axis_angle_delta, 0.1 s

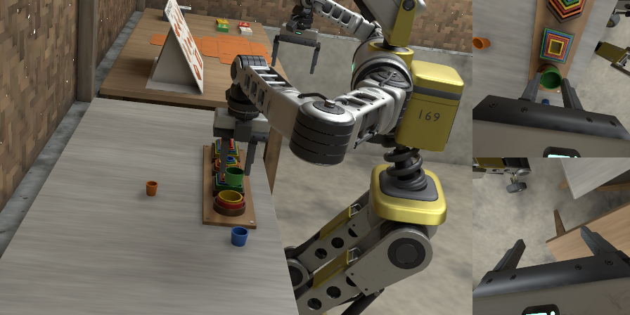R 279 -390 171, 0 0 -100, 100 -1 0, 110. L 313 260 94, -1 0 -100, -97 -26 1, 41. Base. Camera 158 1306 581, 13 -91 -40, -97 -21 14

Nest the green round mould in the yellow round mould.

right position: 0.0 0.0 0.0; rotation: -0.97 -0.23 0.12 0.1
left position: -0.3 2.2 -0.9; rotation: 0.93 0.37 0.00 0.3; gripper: 3.8
